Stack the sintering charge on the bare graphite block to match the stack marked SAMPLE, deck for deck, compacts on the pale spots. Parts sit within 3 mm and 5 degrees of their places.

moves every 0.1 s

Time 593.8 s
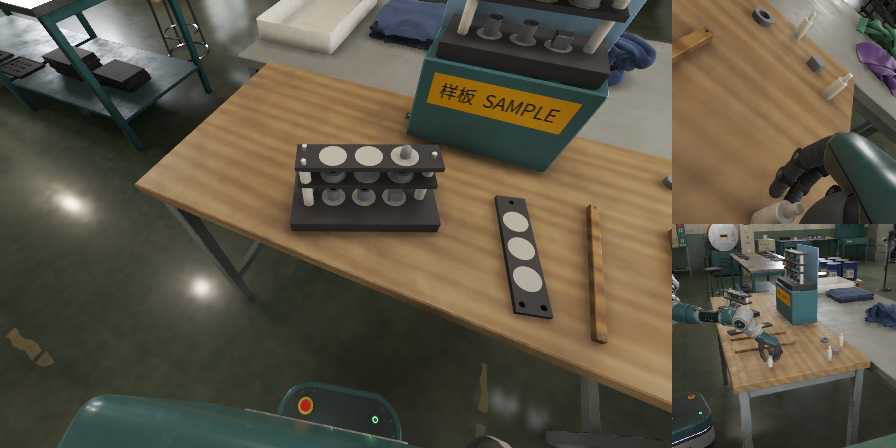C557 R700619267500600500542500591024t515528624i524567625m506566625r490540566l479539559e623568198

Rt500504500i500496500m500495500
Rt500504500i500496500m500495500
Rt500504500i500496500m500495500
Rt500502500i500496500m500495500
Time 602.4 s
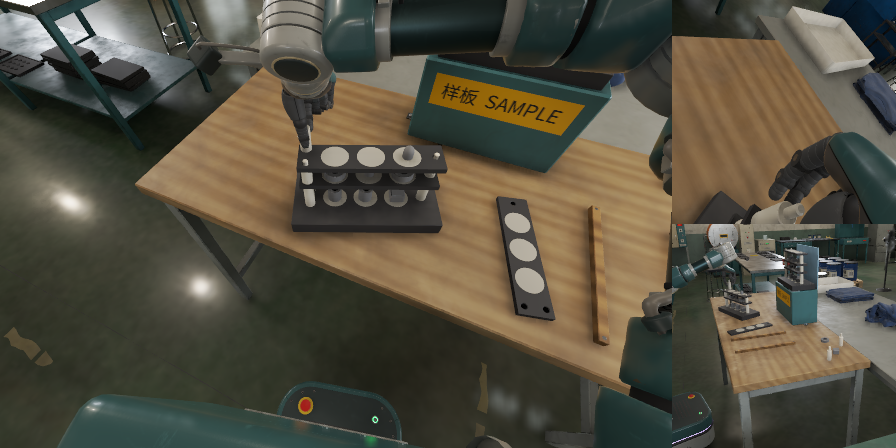C557 R488583347500600500491500600029t514524624i524568625m505568625r490542557l478540552e571524298

R507474498t501487500i500514500m501514500r500499504l500499503
R518472496t500492500l500500505
R534478494r500498503
R546488491r500498503l501500504e542499478
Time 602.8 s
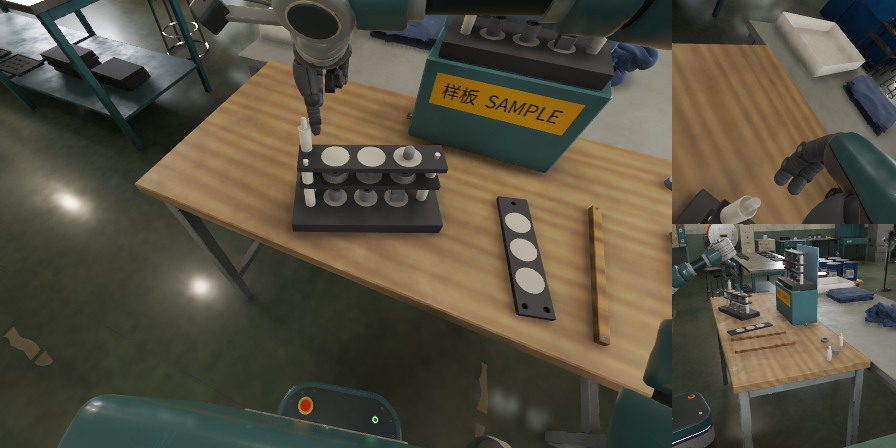C557 R496573346500600500491500600055t515512624i524581625m506581625r490540562l478539557e579520293

R552494490r500499503e546503475
R551495490e545506473
R550496491r500501501e542509471
R550496491r500501501e540510468
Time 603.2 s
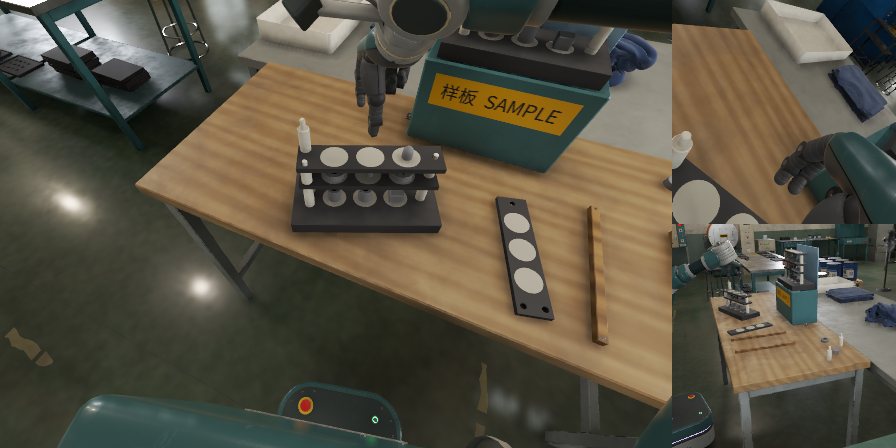C557 R517571343499600501491499600055t515511624i524581625m506581625r490539565l479539559e597523282

R551496490499500500500r500501501e539512466
R551496490e536514465
R549500491r500500501e532516466
R544503492e527516468
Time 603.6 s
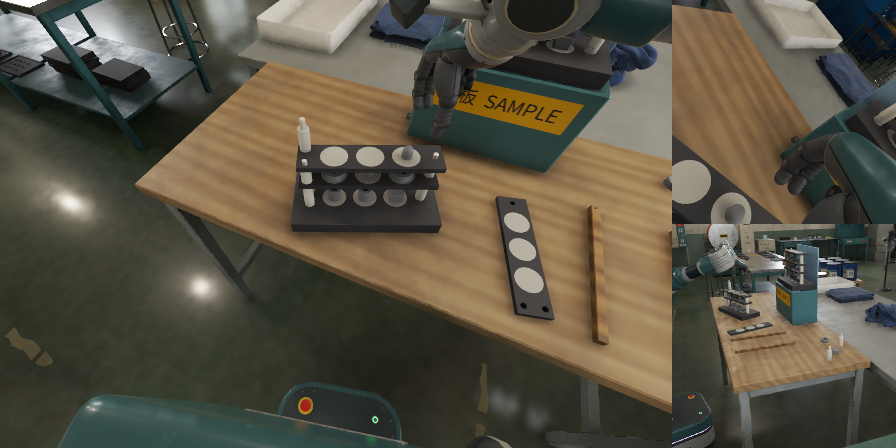C557 R539570339499600500491500600055t515511624i524581625m506581625r490540566l479539559e612528268

R532508494
R519511495
R507509498
R501503499
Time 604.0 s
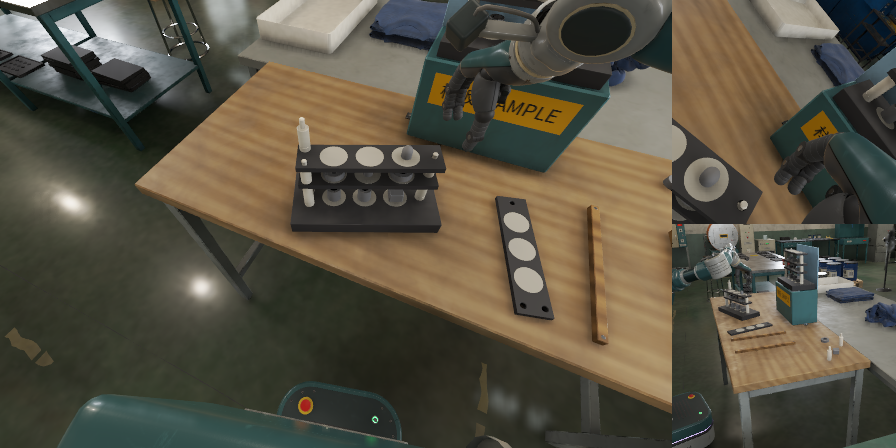C557 R549573338499600500491500600055t515511624i524581625m506581625r490540566l479539559e617533261

hold
hold
hold
B500496502
B500489506
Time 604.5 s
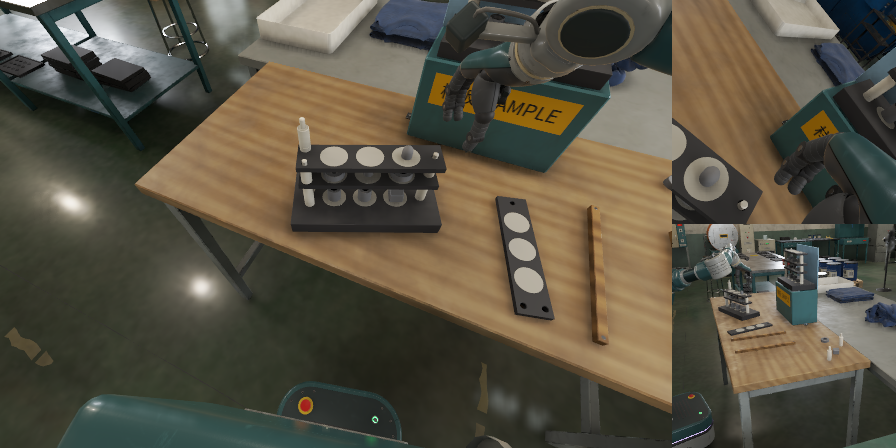C557 R549573338500600500491500600055t515511624i524581625m506581625r490540566l479539559e618533261

B500480512
B500472516
B501464520
B501458523
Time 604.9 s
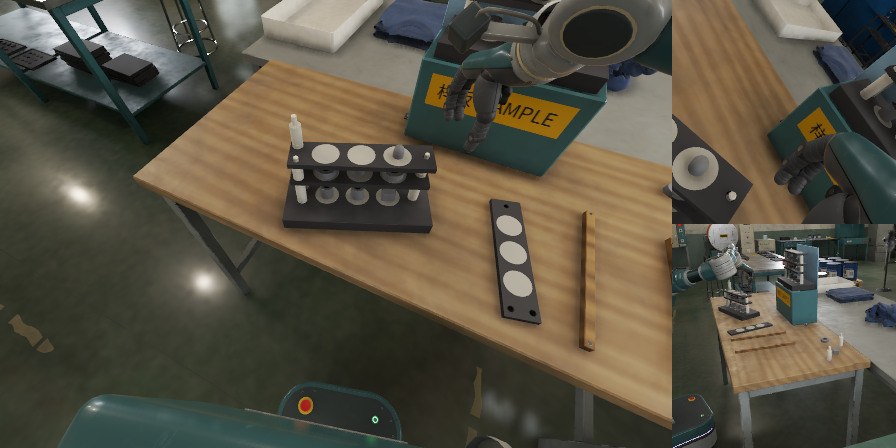C557 R550573338500600500491500600055t515511624i524581625m506581625r490540566l479539559e620533261

B501454526
B501451528
R498499499 B502448530
B502447530
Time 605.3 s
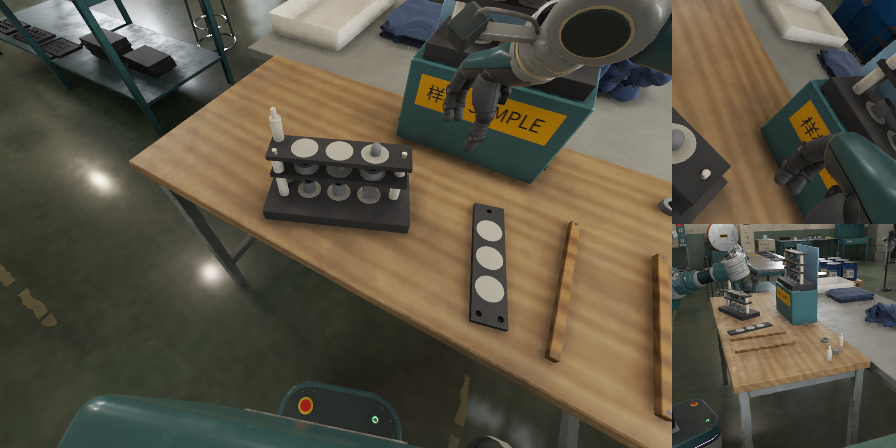C557 R550573338500600500491500600055t515511624i524581625m506581625r490540566l479539559e618533261

B502448530
B502450528
B501453527
B501458524
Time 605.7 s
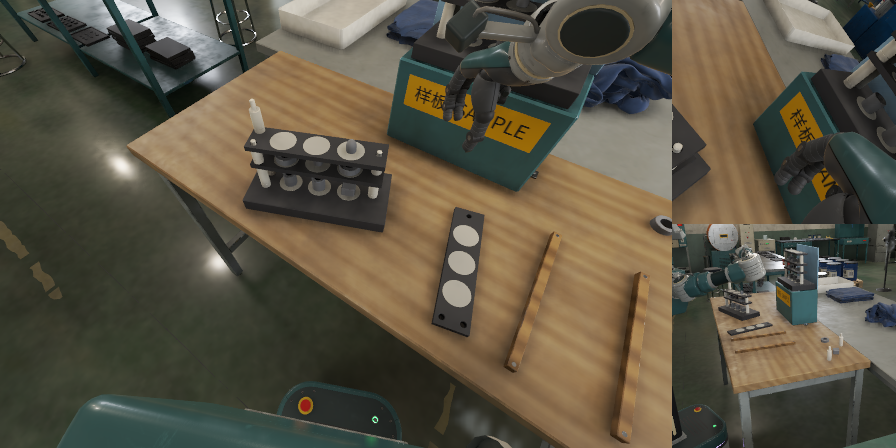C557 R549573338500600500491500600055t515511624i524581625m506581625r490540566l479539559e617533261

B501463521
B501470517
B500477513
B500485509
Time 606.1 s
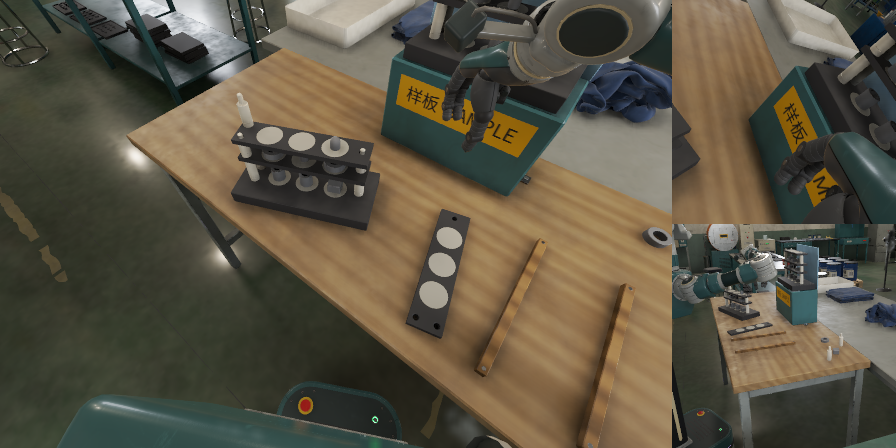C557 R549573338499600500491500600055t515511624i524581625m506581625r490540566l479539559e616533261

hold
hold
hold
hold
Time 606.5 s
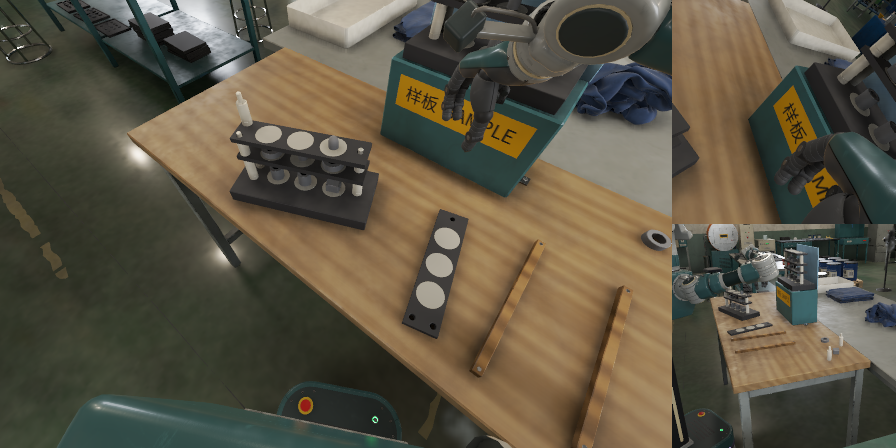C557 R549573338500600500491500600055t515511624i524581625m506581625r490540566l479539559e617533261

hold
R508502495
R516505491
R529509486
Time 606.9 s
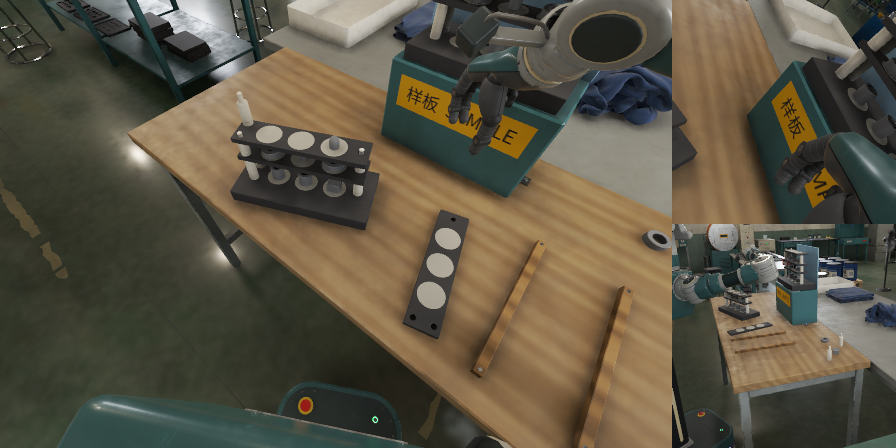C557 R553574336500600500492500600055t515511624i524581625m506581625r490540566l479539559e619534258

R538513483
R544515481
R546515481
R548516481
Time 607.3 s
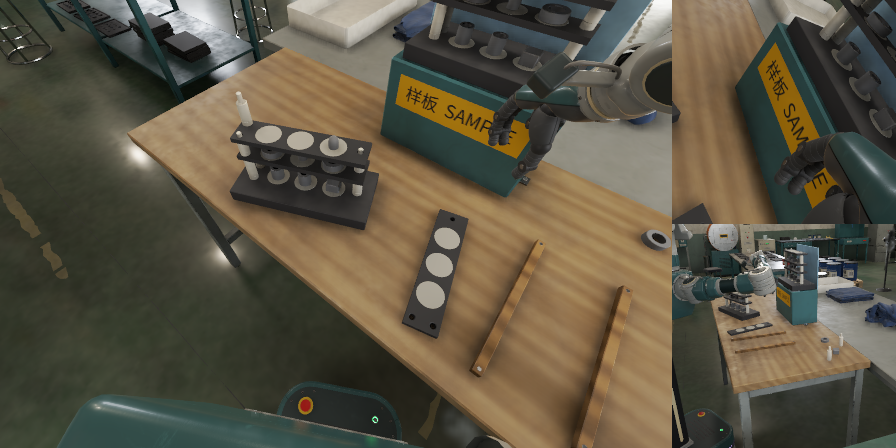C557 R571580330500600501492499600055t515511624i524581625m506581625r490540566l479539559e626544241

R549516482
R549516483
R550516484499500500500
R550516486
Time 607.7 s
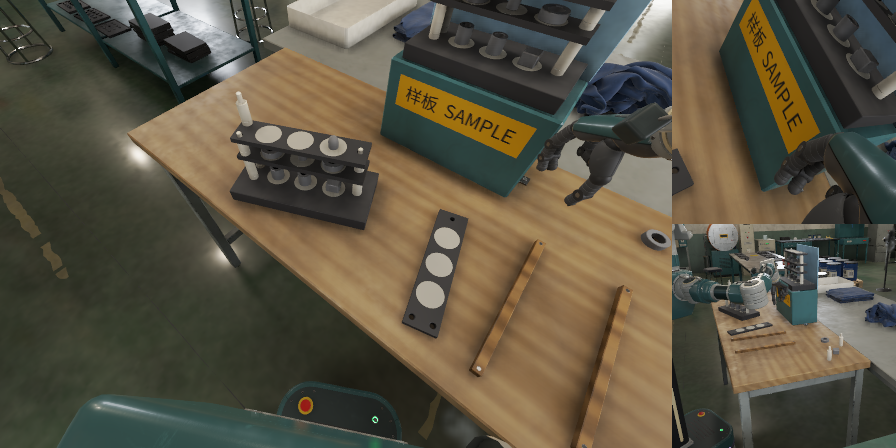C557 R592587323500600500492500600055t515511624i524581625m506581625r490540566l479539559e629553224

R550515487
R550515489
R551516491500500500500
R552516494
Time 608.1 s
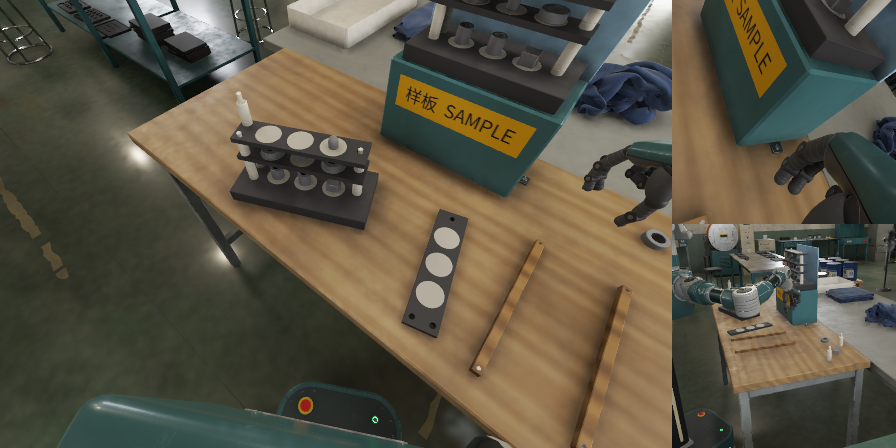C557 R614594319499600500492500600055t515511624i524581625m506581625r490540566l479539559e628557214

R552516496
R551515499
R551516502
R551516504
